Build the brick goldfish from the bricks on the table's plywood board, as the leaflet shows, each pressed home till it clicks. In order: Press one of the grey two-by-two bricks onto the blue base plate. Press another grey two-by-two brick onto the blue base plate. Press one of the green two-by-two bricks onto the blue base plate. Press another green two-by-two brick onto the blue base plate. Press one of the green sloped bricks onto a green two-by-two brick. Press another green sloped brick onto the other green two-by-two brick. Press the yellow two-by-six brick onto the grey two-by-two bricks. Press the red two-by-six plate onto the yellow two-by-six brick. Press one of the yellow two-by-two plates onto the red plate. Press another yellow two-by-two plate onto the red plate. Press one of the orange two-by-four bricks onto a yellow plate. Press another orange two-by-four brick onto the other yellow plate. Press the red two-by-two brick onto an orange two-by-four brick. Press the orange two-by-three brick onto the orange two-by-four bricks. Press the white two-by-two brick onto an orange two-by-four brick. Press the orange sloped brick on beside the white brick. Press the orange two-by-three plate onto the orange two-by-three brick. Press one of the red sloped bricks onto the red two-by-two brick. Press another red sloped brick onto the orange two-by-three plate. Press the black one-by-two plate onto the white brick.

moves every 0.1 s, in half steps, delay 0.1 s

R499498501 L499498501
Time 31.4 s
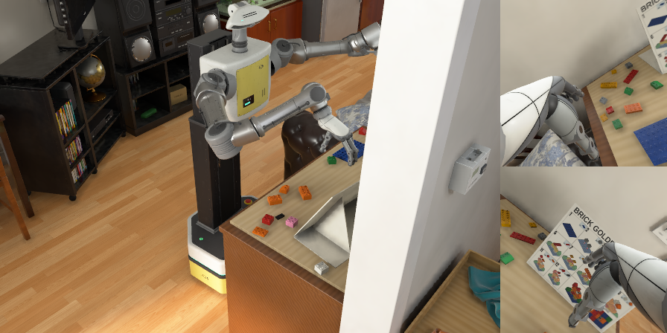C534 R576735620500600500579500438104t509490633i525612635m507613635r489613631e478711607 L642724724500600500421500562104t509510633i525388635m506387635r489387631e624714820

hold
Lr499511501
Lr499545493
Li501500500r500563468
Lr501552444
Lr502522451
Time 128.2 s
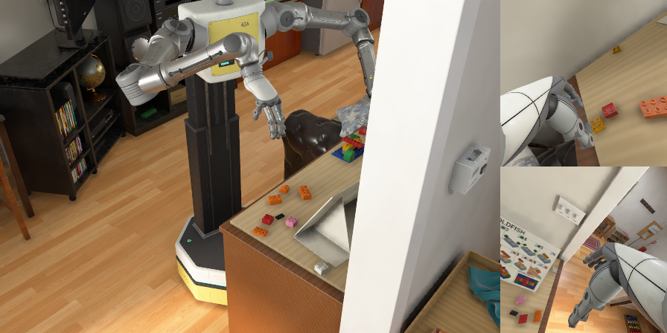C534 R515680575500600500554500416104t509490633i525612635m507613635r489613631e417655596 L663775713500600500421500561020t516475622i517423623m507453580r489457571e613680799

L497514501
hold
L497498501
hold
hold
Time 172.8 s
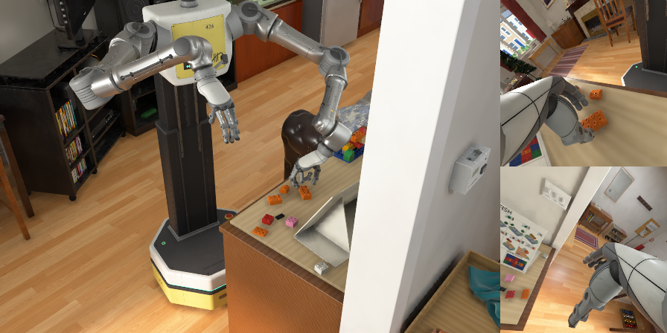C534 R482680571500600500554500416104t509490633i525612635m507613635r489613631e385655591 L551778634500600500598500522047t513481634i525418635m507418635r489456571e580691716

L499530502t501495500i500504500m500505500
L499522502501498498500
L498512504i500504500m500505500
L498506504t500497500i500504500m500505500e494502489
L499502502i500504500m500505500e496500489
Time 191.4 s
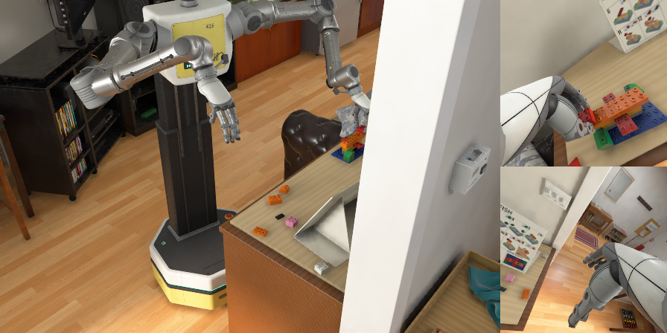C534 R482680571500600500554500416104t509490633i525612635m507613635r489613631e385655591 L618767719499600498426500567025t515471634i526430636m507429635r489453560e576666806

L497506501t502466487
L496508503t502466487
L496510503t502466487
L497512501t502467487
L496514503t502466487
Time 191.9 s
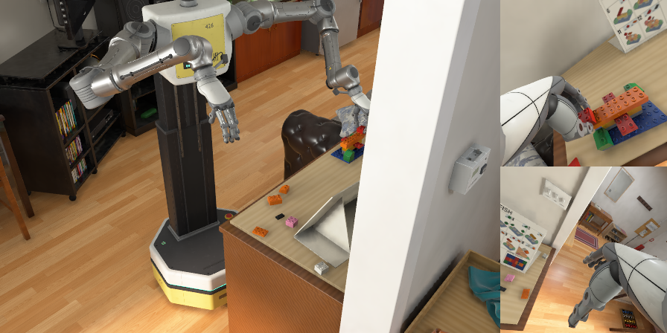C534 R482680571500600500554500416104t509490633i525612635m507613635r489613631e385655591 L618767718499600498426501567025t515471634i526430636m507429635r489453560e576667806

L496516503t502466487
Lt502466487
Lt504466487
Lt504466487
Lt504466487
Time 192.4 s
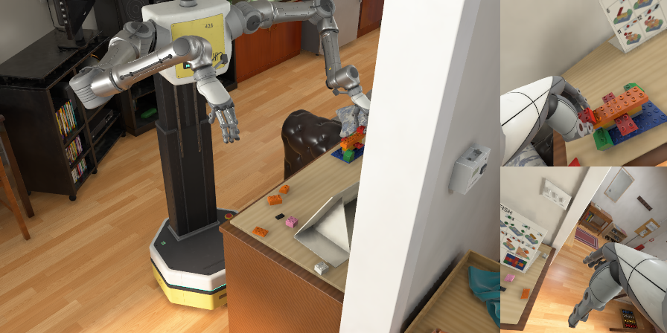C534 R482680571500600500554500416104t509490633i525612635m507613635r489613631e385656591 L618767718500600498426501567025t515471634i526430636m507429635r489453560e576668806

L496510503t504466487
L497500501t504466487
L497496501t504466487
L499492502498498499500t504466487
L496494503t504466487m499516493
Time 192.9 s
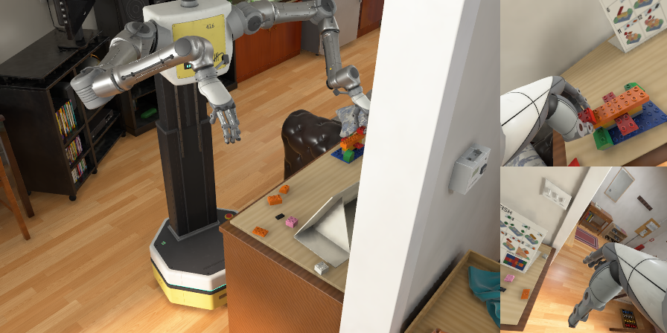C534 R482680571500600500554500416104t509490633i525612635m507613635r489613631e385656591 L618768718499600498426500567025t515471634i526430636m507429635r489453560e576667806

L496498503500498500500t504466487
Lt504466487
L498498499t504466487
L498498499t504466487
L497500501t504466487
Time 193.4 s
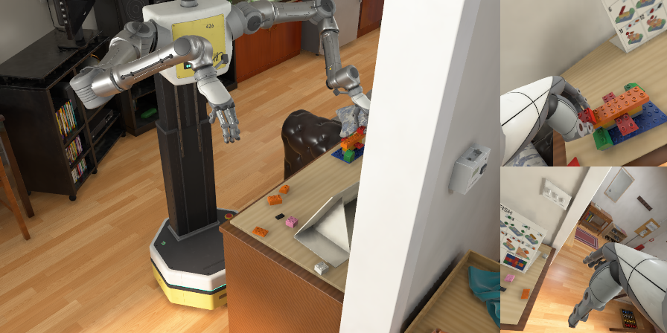C534 R482680571500600500554500416104t509490633i525612635m507613635r489613631e385655591 L618768718499600498425500566025t515471634i526430636m507429635r489453560e576668806

Lt504466487
L494500504t504466487
Lt504466487
L497500501t504466487
L497504501t504466487
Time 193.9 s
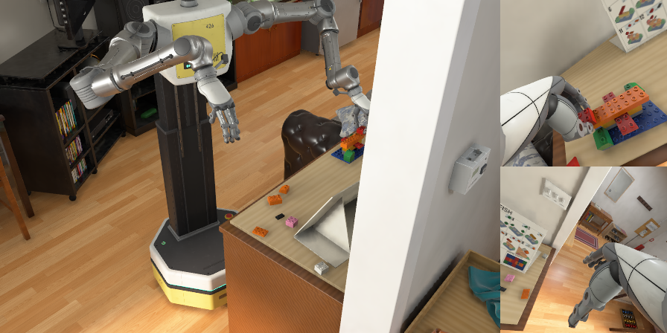C534 R482680571500600500554500416104t509490633i525612635m507613635r489613631e385655591 L618768719499600498425500566025t515471634i526430636m507429635r489453560e576668806

L497508501t504466487
L497510501t504466487
L497512501t504466487
L497514501t504466487
Lt504466487
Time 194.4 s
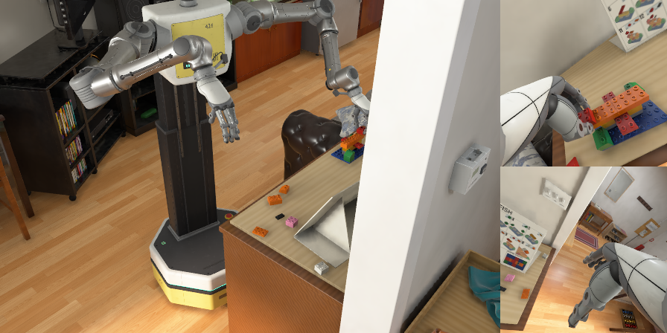C534 R482680571500600500554500416104t509490633i525612635m507613635r489613631e385655591 L618768718499600498425501566025t515471634i526430636m507429634r489453560e576669806

Lt504466487
Lt504466487
Lt504465487m500515494
Lt504465487
Lt504465487
L497508501t502482495i499509497m499508497
L497502501t500501500i500501500m499500500
L497498501i500499500
L497496501m500499500
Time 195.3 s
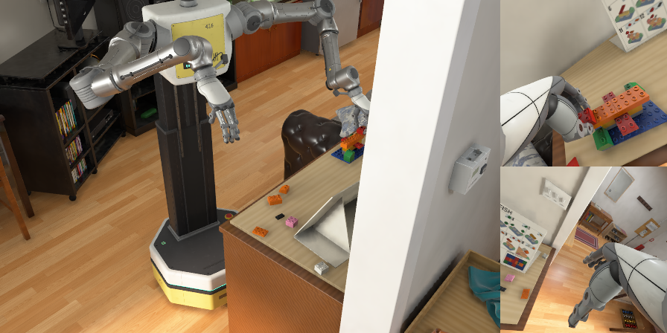C534 R482680571500600500554500416104t509490633i525612635m507613635r489613631e385656591 L618768718499600498425500566027t515473634i526430635m507429634r489453560e576669806

L495494502t500499500
L495492502i500499500m500499500
L497488501t500503500i500495500m500496500
L497484501t499506499i500490499m500492500r500502505
L496474500t500502500i500495500m500496501
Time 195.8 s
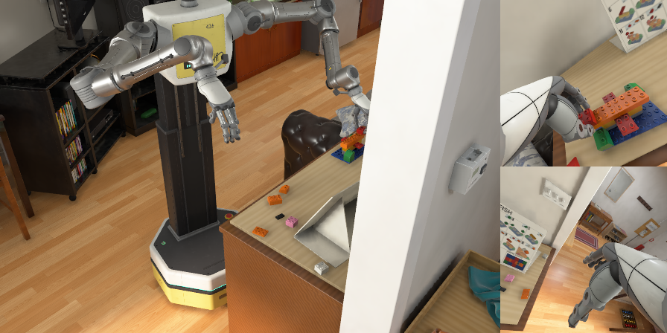C534 R482680571500600500554500416104t509490633i525612635m507613635r489613631e385655591 L618767718499600498425500566032t514475634i526427636m507426635r489453560e576667806

L496460500t500503500i500496500m500495500r500501506
L486450491500502500500t500503500i500497500m500495500r500501505
L472444476500504500500m500496500r500501505
L452450456500508500500i500498500m500499500
L434464438500512500500r500501502
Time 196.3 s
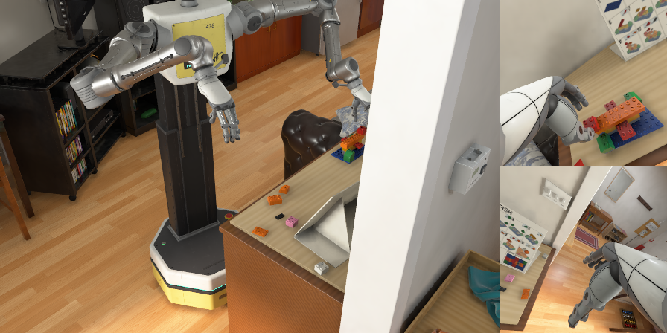C534 R482680571500600500554500416104t509490633i525612635m507613635r489613631e385655591 L616758717499600498426501567046t514480634i526419635m507418635r489456568e577657805

L421476423500514500500
L414486416500516500500e520558463
L410492414502516501500e520570456
L410496414500516500500e519580445
L410498414500516500500
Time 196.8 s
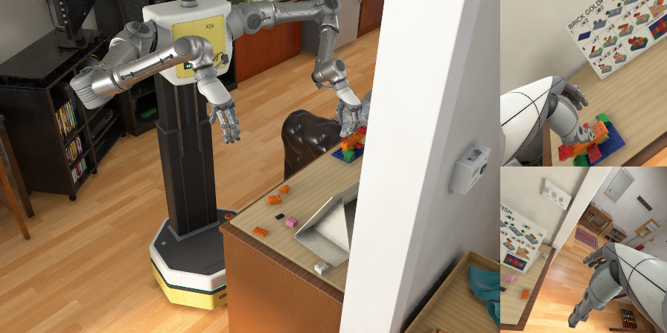C534 R482680571500600500554500416104t509490633i525612635m507613635r489613631e385655591 L597751697499600499434501575047t513481634i526418635m507418635r489457571e581667798

L410500414500516500500
L410502414500516500500
L410504414500516500500
L410506414500516500500
L410508414500516500500e494570394
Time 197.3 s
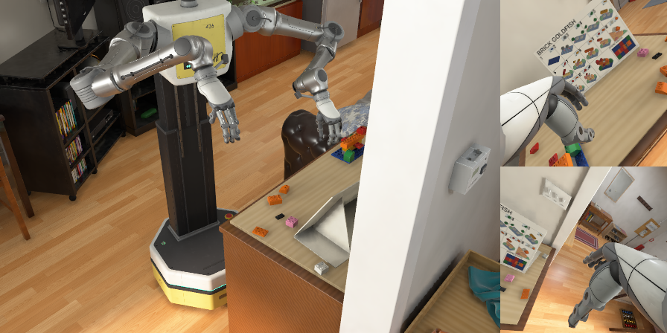C534 R482680571500600500554500416104t509490633i525612635m507613635r489613631e385655591 L573752674499600499446500584047t513481634i526418635m507418635r489457571e583690778

L412508415500516500500e489560391
L412510415500516500500e482558392
L412514415498516499500e474554391
L411516417498514499500e468548393
L413520417500514500500
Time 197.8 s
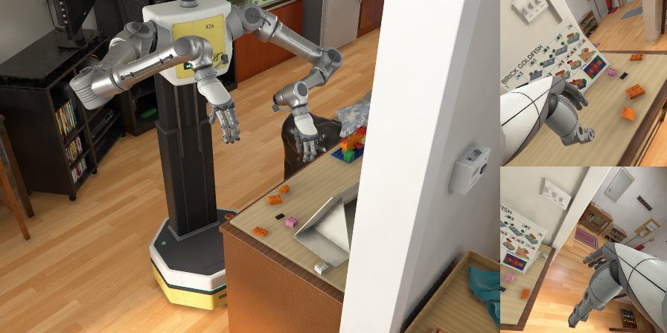C534 R482680571500600500554500416104t509490633i525612635m507613635r489613631e385655591 L549755650499600500459500591047t513481634i526418635m507418635r489457571e579708750

L415526418500514500500
L424536427498512499500
L438548443498508499500
L460552464497506501500e464526463
L481552484e477518487
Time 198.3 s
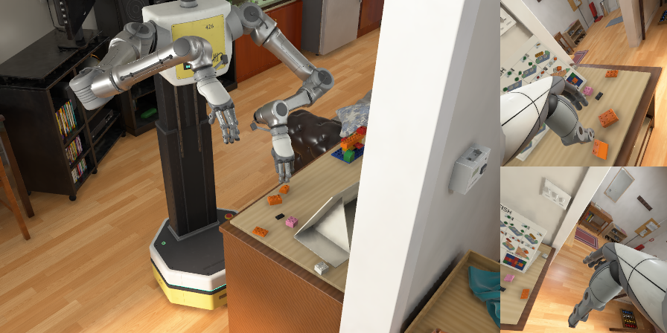C534 R482680571500600500554500416104t509490633i525612635m507613635r489613631e385655591 L525765626501600501471499596047t513481634i526418635m507418635r489457571e567719725

L496542498
L502528505
L502514505
L501506503
L501502503
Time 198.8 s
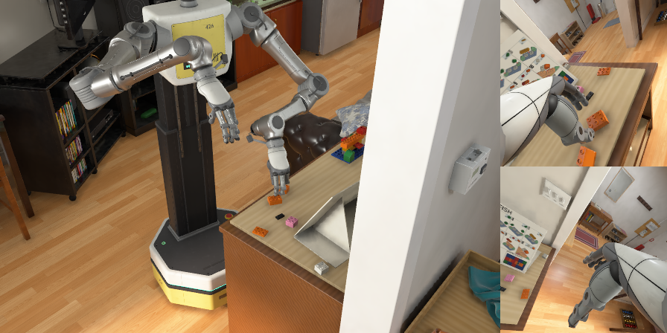C534 R482680571500600500554500416104t509490633i525612635m507613635r489613631e385655591 L523774624500600500473500596047t513481634i526418635m507418635r489457571e563722724

hold
L501500503
hold
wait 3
L503498504
hold
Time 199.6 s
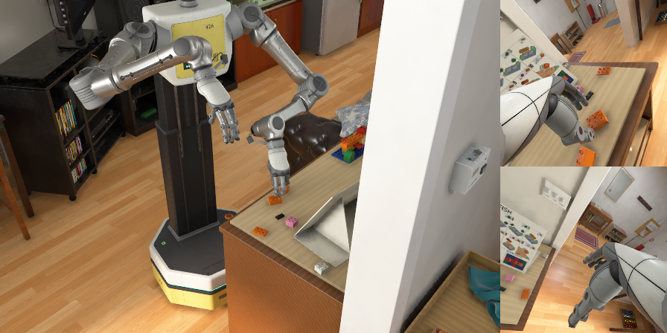C534 R482680571500600500554500416104t509490633i525612635m507613635r489613631e385655591 L523775624500600500473500596047t513481634i526418635m507418635r489457571e563722725

hold
hold
L498512499
L495524496
L495532497
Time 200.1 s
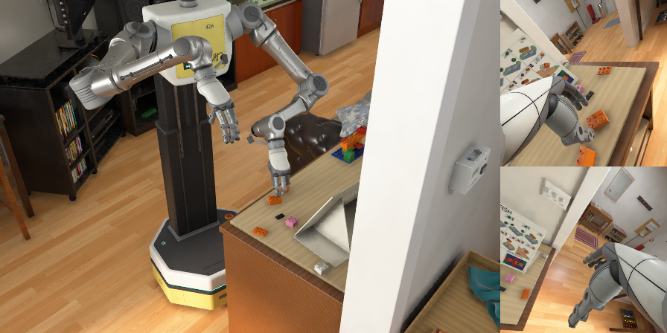C534 R482680571500600500554500416104t509490633i525612635m507613635r489613631e385655591 L523776624500600500473500596047t513481634i526418635m507418635r489457571e563723725

L498534499t500499500i500502500m500501500
L499530502t501495500i500505500m500504500
L499522502500500500500i500505500m500504500
L501514503i500505500m500504500
L501508503t500497500i500505500m500504500
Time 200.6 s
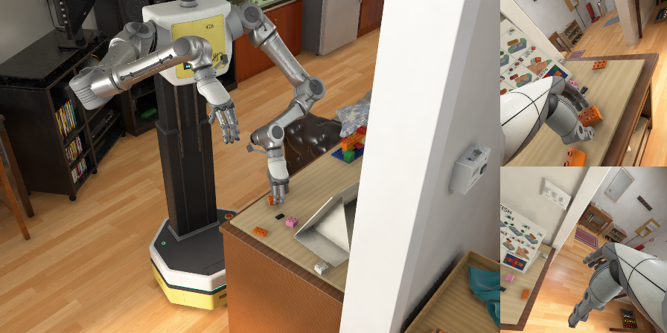C534 R482680571500600500554500416104t509490633i525612635m507613635r489613631e385655591 L522784623500600500473500596040t514478634i526422635m507421635r489457571e559726725

Li500505500m500504500
Lt500497500i500505500m500504500
Lt500497500i500505500m500504500
Lt500497500i500505500m500504500
L499496502t500501500i500500499m500504500
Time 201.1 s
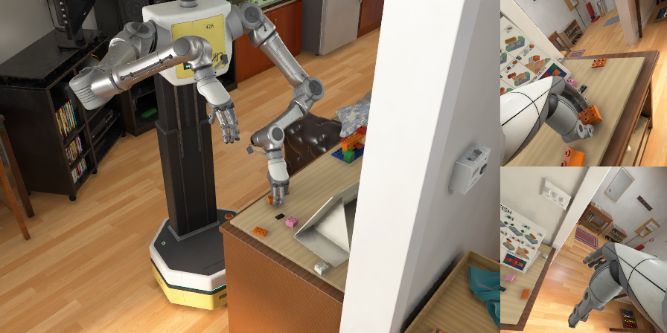C534 R482680571500600500554500416104t509490633i525612635m507613635r489613631e385655591 L523786623500600500473500596031t514475634i526429636m507426635r489457571e559727725

L499490502i500499499m500504500
L501482503t501487497i499507498m500504498r500500499
L504468506t503472493i498514497m500509496r500500497e516484494
L509456513t504463487i497518494m499514493r500500497e525478498
L525448527500496500500t504466488i497518494r500500497e531476514
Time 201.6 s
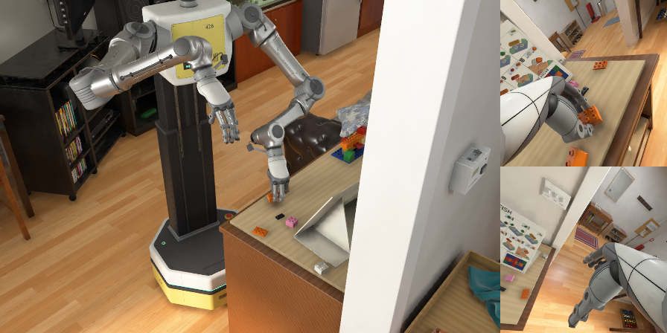C534 R482680571500600500554500416104t509490633i525612635m507613635r489613631e385655591 L523782623500600500473500596026t515473634i526431635m507430635r489457570e560725725

L541442544500492500500t504466487i497520493m499516493r500500497e536472532
L557446562500488500500t503466487r500500497e544468553
L571452575502486501500t503466487r500500497
L580458584502486501500t503466487r500499497
L586460586500486500500t503466487r500499497
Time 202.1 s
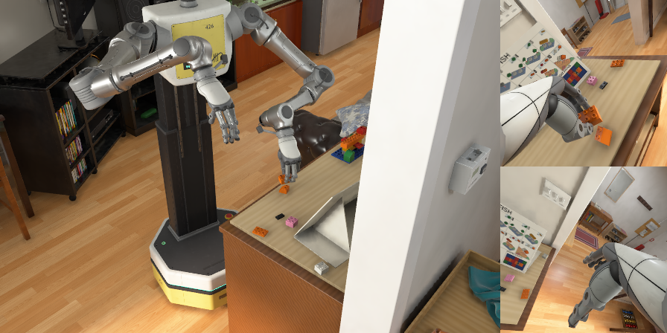C534 R482680571500600500554500416104t509490633i525612635m507613635r489613631e385655591 L535768636500600500465500594025t515472634i526431635m507430635r489457565e571718738

L587466589502486501500t503466487e540444594
L587468589502484501500t503466487r500499498e538436593
L585468588500484500500t503466487e529434593
L584470590500484500500t503466487m499515494r500498499e522428594
L587472589503484499500t503466487
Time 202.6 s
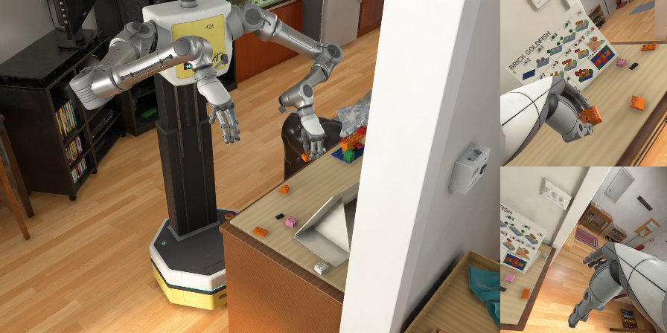C534 R482680571500600500554500416104t509490633i525612635m507613635r489613631e385656591 L559758659499600499452500588025t515472634i526431635m507430635r489455561e581702765

L587474589502484501500t503466487
L587476589500484500500t503466488
L586478591500484500500t503466488
L586480591501486498500t503466487
L586482591501486498500t503466487e489400557
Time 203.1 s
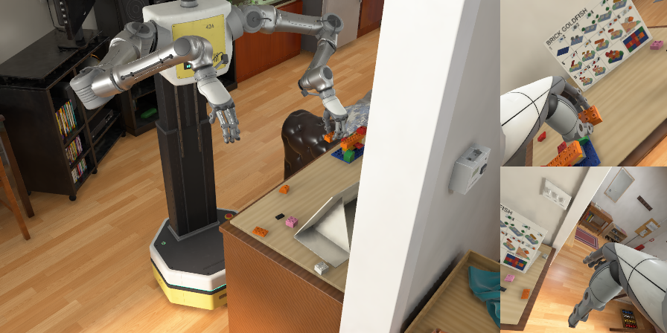C534 R482680571500600500554500416104t509490633i525612635m507613635r489613631e385656591 L583752684499600499440500580025t515472634i526431635m507430635r489454561e583679790

L586486591500484500500t503466487e490400541
L585494588500486500500t503466487
L576510579500488500500t503466487
L561528564501490498500t503466487i497520493
L536542541t503466487
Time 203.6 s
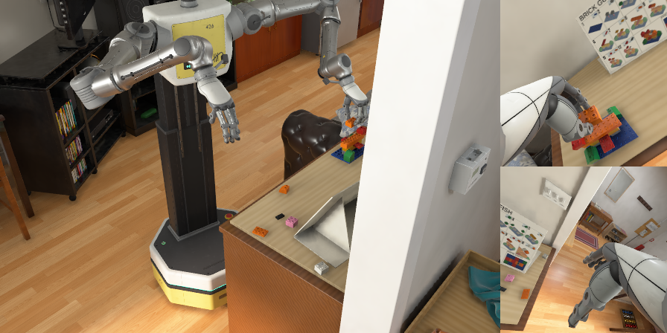C534 R482680571500600500554500416104t509490633i525612635m507613635r489613631e385656591 L606750707499600499430500572025t515472634i526431635m507430635r489454561e579654802

L514544518t503466487
L500536504t503466487
L496522500t503466487
L495510502t503466488
Lt503466488
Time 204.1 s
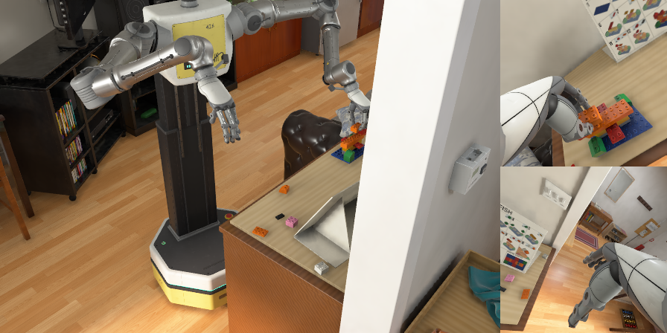C534 R482680571500600500554500416104t509490633i525612635m507613635r489613631e385656591 L612760712499600500429500570025t515472634i526431636m507430635r489454561e578662804

L497498501t503466487
Lt503466487
L497498501t503466487
Lt503466487
Lt503466487
Lt503466487
Lt503466487
L497498501499500502500t503466487
L499500502496496505500t503466487
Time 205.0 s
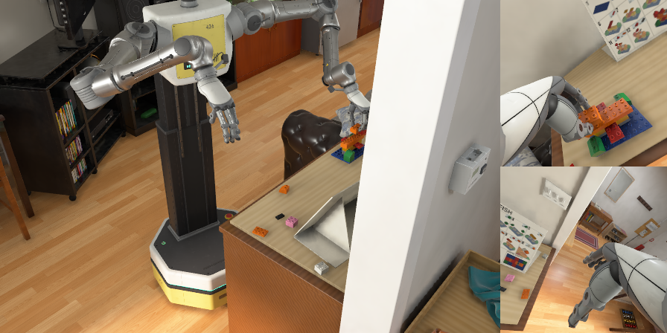C534 R482680571500600500554500416104t509490633i525612635m507613635r489613631e385656591 L611761712499600500428500570025t515472634i526431636m507430635r489454561e578663804

L501504503488492507500t502466487
L501508503486492507500t502466487i496521492
L498512504t502466487
L496514503t502466487
L499514502500500500500t502466487
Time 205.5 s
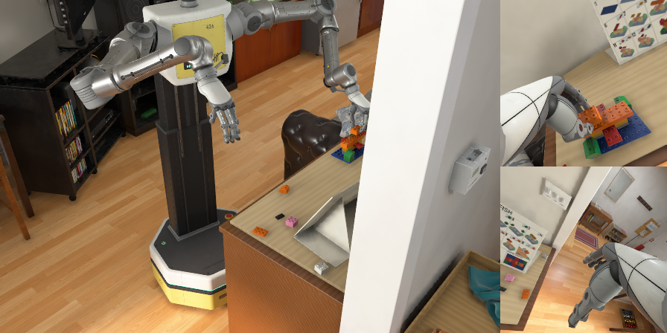C534 R482680571500600500554500416104t509490633i525612635m507613635r489613631e385656591 L612763712495600492425501567025t515472634i526431635m507430635r489454561e576666806

L499510502t502466487
L499508502t502466487
L496506503t502466487
L496504503t502466487
L497504501t502466487
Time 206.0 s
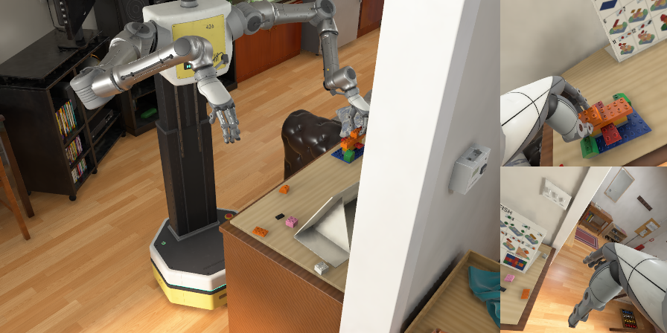C534 R482680571500600500554500416104t509490633i525612635m507613635r489613631e385656591 L612767712494600492425501567025t515472634i526431635m507430635r489454561e576670806

L497506501t502466487
L497510501t502466487
L497514501t502466487
L497518501t502466488m500514495
L497522501t502466487
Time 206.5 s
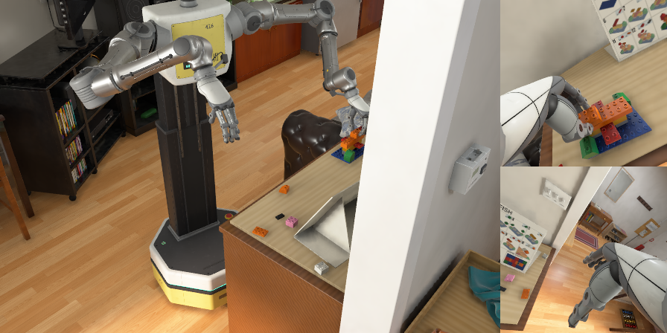C534 R482680571500600500554500416104t509490633i525612635m507613635r489613631e385656591 L612768712495600492425501567025t515473634i525432635m506431635r489454561e576671806

L497520501t504465487i497518494m499515494
Lt504465487
Lt504465487
Lt504465487
Lt504465487
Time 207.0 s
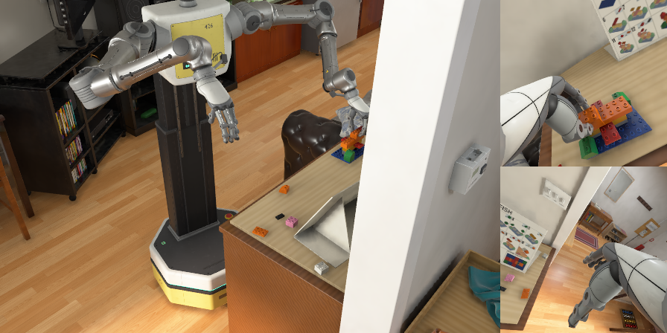C534 R481680571500600500554500416104t509490633i525612635m507613635r489613631e385656591 L612768712495600492426502567025t515473634i525432635m506431634r489454561e576672805

L496512503t502481495i499509497m500507497
L498502504t500499500i500499500m500500501
L499498502t500501500m500499500
L499496502
hold
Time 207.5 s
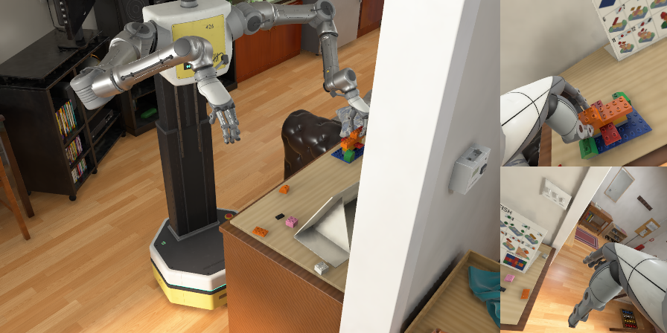C534 R482680571500600500554500416104t509490633i525612635m507613635r489613631e385656591 L612768712494600492425501567029t514476634i525431635m506430635r489454561e576671806

L496492503t500499500i500499500m500499500
L497488501t500503500i500495500m500496500
L496484500t499506500i500489500m500491501r500502505
L496476500t500502500i500493500m500495501
L497462501t500503500i501494500m500494500r500501506
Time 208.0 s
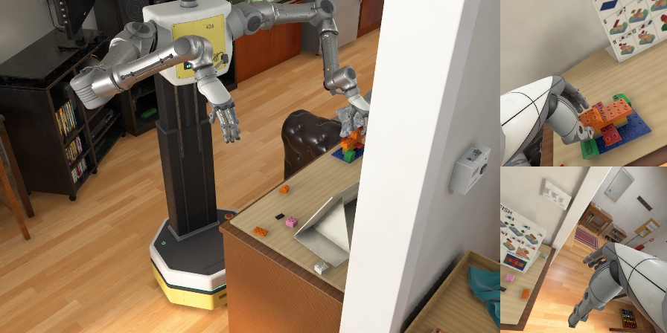C534 R482680571500600500554500416104t509490633i525612635m507613635r489613631e385656591 L612766712494600492425501566041t514480634i525423635m506423635r489455563e576670806

L488452492i501496500m500495500r500501505
L472446480r500501505
L462436463e514456480
L464422450
L472414443r500500501
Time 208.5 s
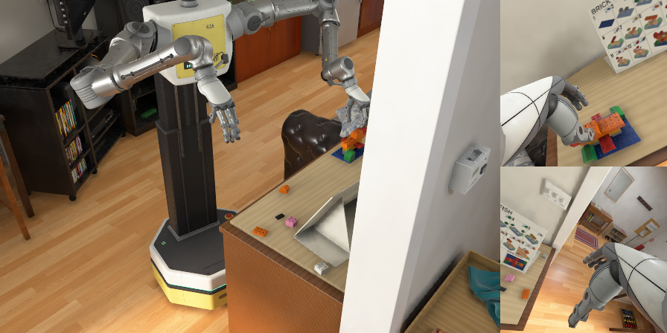C534 R482680571500600500554500416104t509490633i525612635m507613635r489613631e385656591 L607751706495600492425501566047t513481634i526418635m506418635r489457571e578659804

L479414442
L486420445
L491434454t500499500
L495452464
L498470477
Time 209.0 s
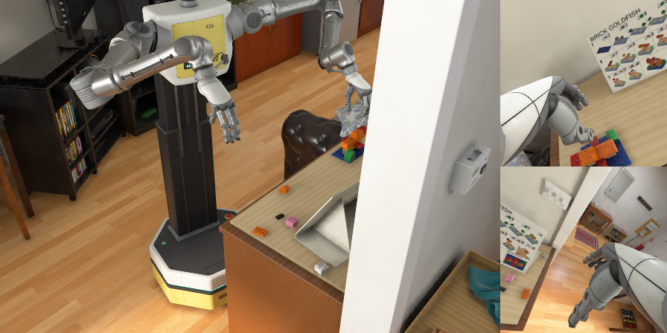C534 R482680571500600500554500416104t509490633i525612635m507613635r489613631e385655591 L603731692494600492425501566047t513481634i526418635m506418635r489457571e581650797

L497484488
hold
L497496501
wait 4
L496498500
hold
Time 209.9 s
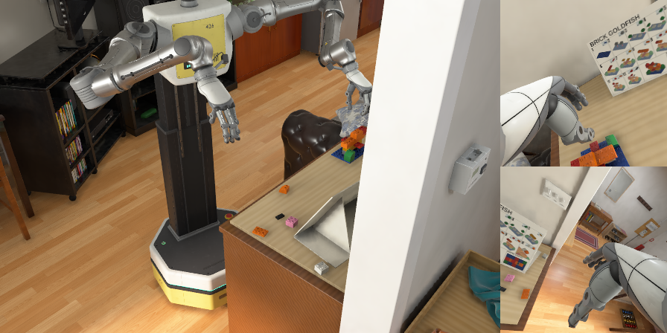C534 R482680571500600500554500416104t509490633i525612635m507613635r489613631e385655591 L603729689494600492425501567047t513481634i526418635m506418635r489457571e582651796

hold
hold
B502499497
B507495487
B514489474
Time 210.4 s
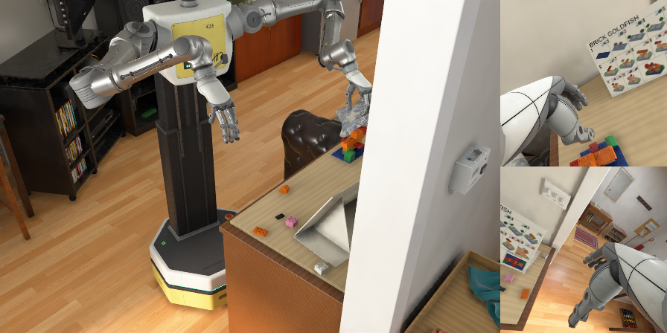C534 R481679571500600500553500415104t509490633i525612635m507613635r489613631e384655591 L603729687494600492426501567047t513481634i526418635m506418635r489457571e582651795

B522482461
B528477449
B533473439
B537470432
B539468428
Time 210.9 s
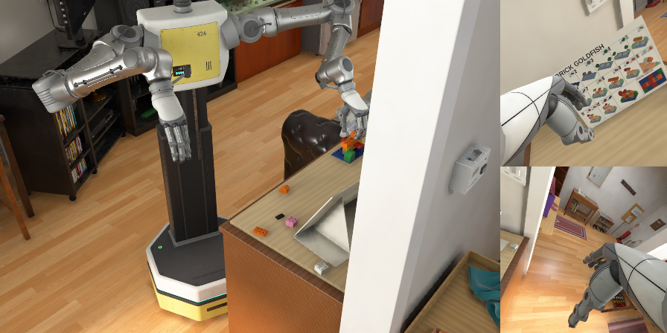C534 R447680546500600500537501407104t509490633i525612635m507613635r489613631e359656585 L588729639493600493439501579047t513481634i526418635m506418635r489457571e587652754

B540467426
B539467427
B537469430
B534472438
B529477447
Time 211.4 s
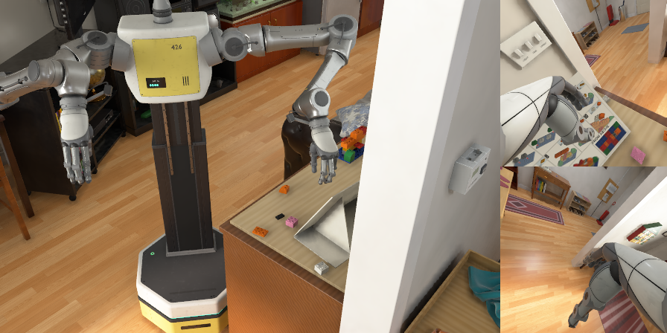C534 R395680525500600500513500401104t509490633i525612635m507613635r489613631e316655585 L555729580492600496461501592047t513481634i526418635m506418635r489457571e581651686

B523482458
B516488471
B508494485
hold
hold
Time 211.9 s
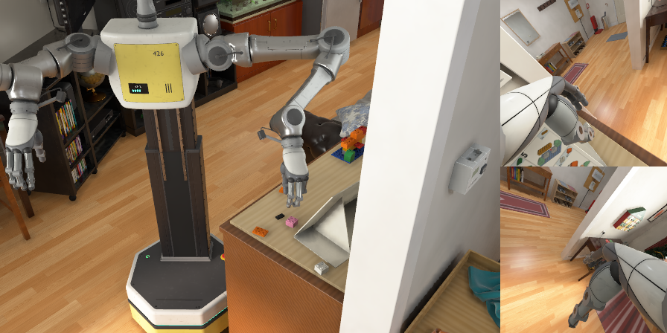C534 R363680519500600500499500400104t509490633i525612635m507613635r489613631e294655589 L529728551492600497474501597047t513481634i526418635m506418635r489457571e571650653

hold
hold
hold
hold
hold
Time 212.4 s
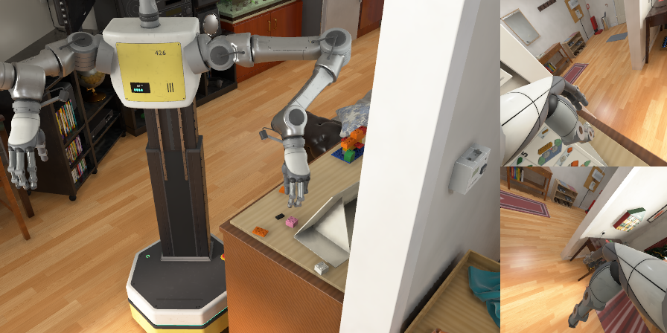C534 R365680519500600500499500400104t509490633i525612635m507613635r489613631e294655589 L530729552491600497474501596047t513481634i526418635m506418635r489457571e571651653

hold
hold
hold
L498496500500496500500
L500494498500492500500
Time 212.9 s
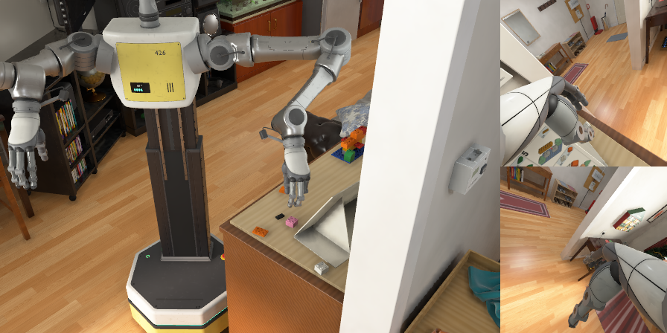C534 R365680519500600500499500400104t509490633i525612635m507613635r489613631e294655589 L530729552491600496473501596047t513481634i526418635m506418635r489457571e571651653

L503486493500484498500
L509476489500474498500
L517466477502466498500
L525460464502460498500
L532468453502450498500
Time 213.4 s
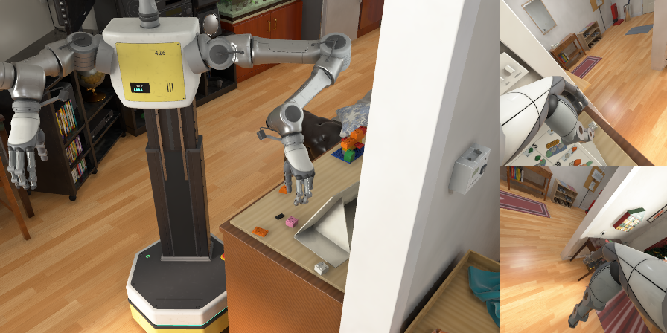C534 R365680519500600500499500400104t509490633i525612635m507613635r489613631e294655589 L534723547493600495452501588047t513481634i526418635m506418635r489457571e571654649

L537484448502442498500
L539510448503438495500
L537534450503436495500
L534554455503438495500
L531568461503438495500e450576416
